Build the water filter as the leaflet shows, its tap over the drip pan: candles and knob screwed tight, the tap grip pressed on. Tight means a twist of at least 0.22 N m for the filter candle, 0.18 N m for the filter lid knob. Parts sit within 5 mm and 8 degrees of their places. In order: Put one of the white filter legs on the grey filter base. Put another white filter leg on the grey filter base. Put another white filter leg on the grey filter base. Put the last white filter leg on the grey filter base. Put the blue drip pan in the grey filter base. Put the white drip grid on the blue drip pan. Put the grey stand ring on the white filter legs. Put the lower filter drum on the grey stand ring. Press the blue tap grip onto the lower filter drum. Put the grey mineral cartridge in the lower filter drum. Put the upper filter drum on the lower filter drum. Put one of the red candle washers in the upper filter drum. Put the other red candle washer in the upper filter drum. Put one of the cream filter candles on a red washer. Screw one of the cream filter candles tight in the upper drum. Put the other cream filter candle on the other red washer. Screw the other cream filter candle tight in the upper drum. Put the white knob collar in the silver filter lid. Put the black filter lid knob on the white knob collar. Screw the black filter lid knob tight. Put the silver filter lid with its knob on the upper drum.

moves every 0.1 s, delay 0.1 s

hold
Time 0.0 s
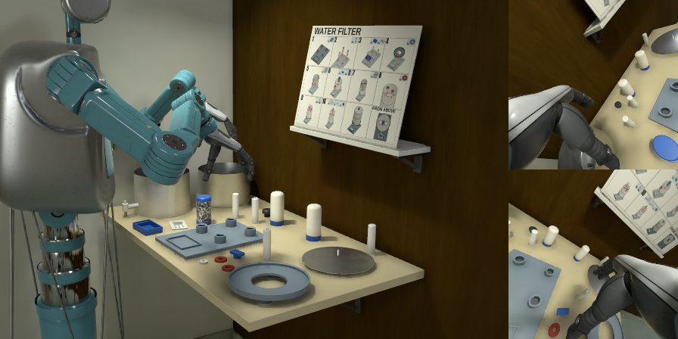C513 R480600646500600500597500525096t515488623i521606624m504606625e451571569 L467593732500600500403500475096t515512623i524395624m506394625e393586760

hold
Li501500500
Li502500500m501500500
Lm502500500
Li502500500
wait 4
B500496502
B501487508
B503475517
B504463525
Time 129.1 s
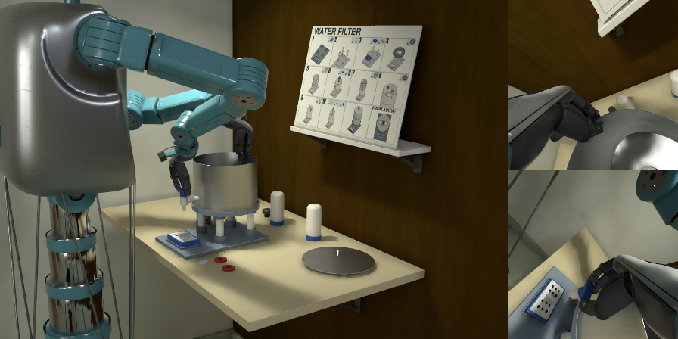C513 R449613660520597511454499589028t516526624i524575626m506562624e494533585 L489598700500600500449500414000t515461623i522450625m507450625e406562695

Rm501503501
Rt502528490i498480495m500495496
hold
hold
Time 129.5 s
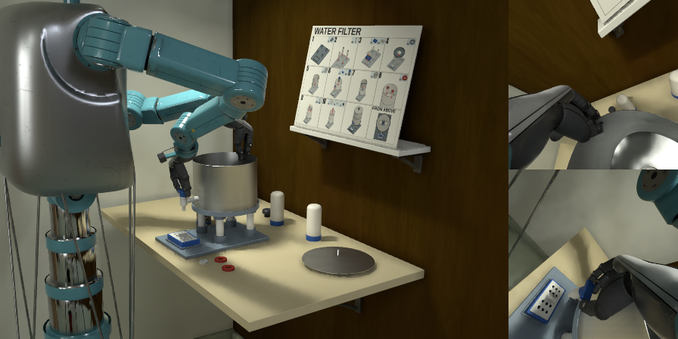C513 R449614660520597511454499589028t516525624i524575625m506562623e494533585 L489598700500600500449500414000t515461624i522450625m508450625e406562695

R500504500
R500500500
R500498500
R500497500
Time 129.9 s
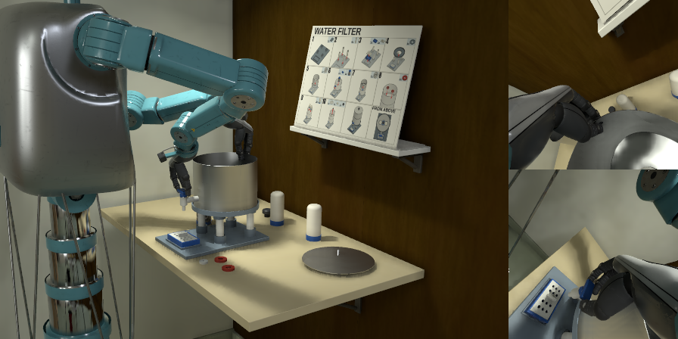C513 R449613660520597511454500589027t516526624i525576625m506560621e494533585 L489598701500600500449500414000t515461624i522450625m508450625e406562695

hold
hold
hold
R499501500
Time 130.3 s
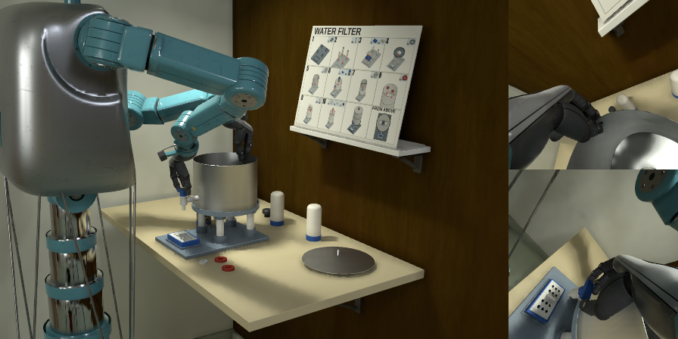C513 R450613660520597511454500589027t516526624i525576625m506560621e494532585 L489598701500600500449500414000t515461624i522450625m508450625e406562695

R499503500
hold
hold
R500501500499500500500t501521494i497483497m500498500 Lt502482493i499506497m498509495
Rt500507499i499494500m500499500 Lt500494498i500502499m499503498
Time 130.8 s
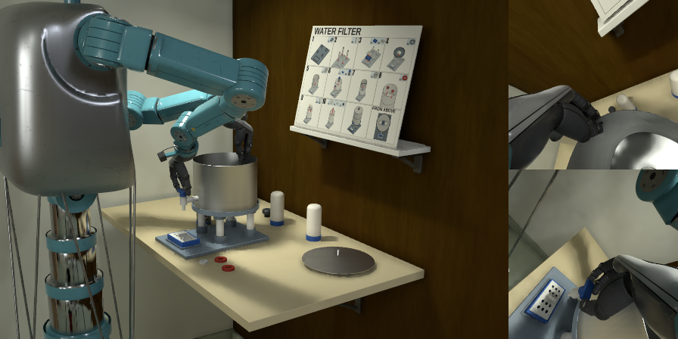C513 R449613660520597511454500589027t516526624i525576625m506559621e494533585 L489598701500600500449500414000t515461624i522450625m508450625e406562695

Rt500499500i500501500m500501500 Lt500501500i500499500m500499500
Rt500499500i500501500 Lt500501500i500499500
Rt500499500i500502500m500503500 Lt500502500i500498500m500498500
Rt500498500i500502500m500503500 Lt500502500i500497500m500498500
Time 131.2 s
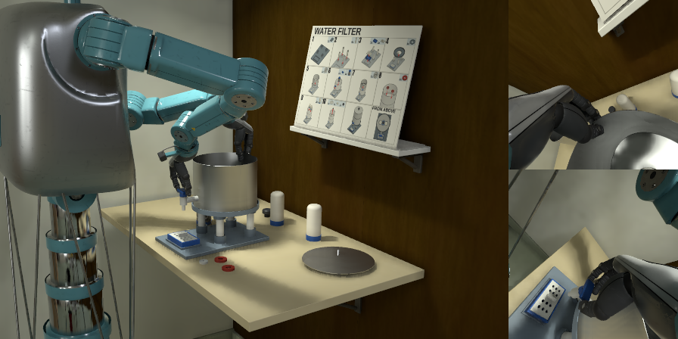C513 R450613660520597510455500589030t516524624i525578626m505560621e494532585 L489598701500600500449500414000t515463624i523448625m508448625e406562695

Rt500493500i500505500m500510502 Lt500505500i500493501m500493500
R500499499t499488500i499511499m501521503 Lt500512500i500487501m500486500
R500487498i499508499m501525503 Lt500516500i500483500m500482500
R502476495500501500500i499503500m501522502 L500498500t500518500i501482500m499481500
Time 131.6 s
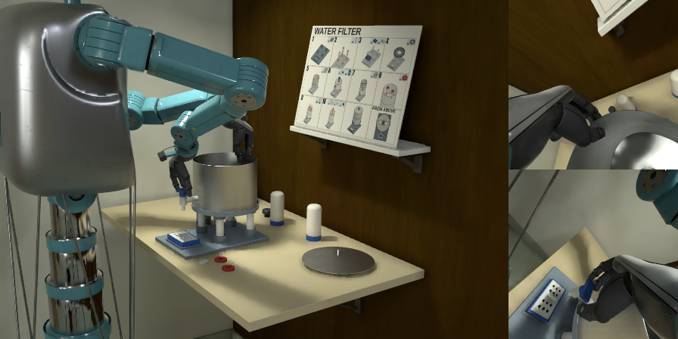C513 R450613660520597510454500589049t516516624i525586625m506574623e494532585 L489598701500600500449500414017t515471624i523439625m508438625e406562695

R509476483500505501500i499497500m501511501 L500488500t500518500i501481500m498482500
R515484468499509503500i499496500m500498501 L499477500t500516500i501483500m498483500
R520492458499511505500i499495500m500493500 L492472503500502500500t500510500m499489500
R521497455499512505500i500497500m500494500 L482472507500505500500t501504500
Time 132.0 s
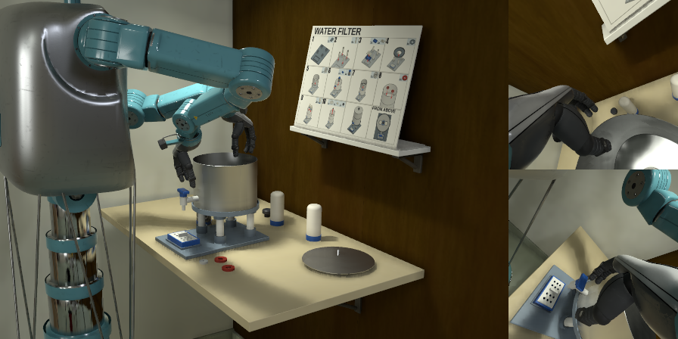C513 R454604650518598508462499593059t515511624i524585625m507587625e497527576 L489592701500600500449500414061t515492624i524416625m506416625e407561696

R521499454499513505500m500497500e494502438 L469479513500509501500
R521499454498513505500e490499438 L460488516500512501500
R521499453498513505500e486492442 L457500517500515501500
R521500454499513505500e481490443 L459510516500516500500
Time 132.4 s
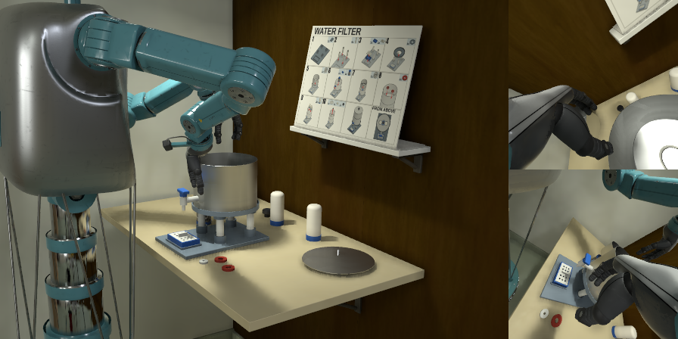C513 R463603630511599503481499598056t515511624i524582625m506583625e495526550 L475584706500600500437500422066t515494624i524413625m506413625e397564705

R524501456499513505500e477490447 L468526513500516500500
R527504459498513505500e477489454 L478540509500516501500
R531507468499512505500 L486547506500515501500
R532510478499511504500 L490549504499514500500
